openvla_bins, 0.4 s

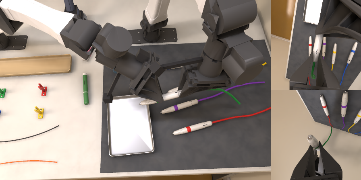R 63 21 640, 87 44 22, 6 -53 85, 17. L 120 4 624, -7 59 80, -11 -81 58, 16. Camera 758, -4 -44 -90

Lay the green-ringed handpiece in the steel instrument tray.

128 128 128 128 128 128 23 128 128 128 129 128 128 107
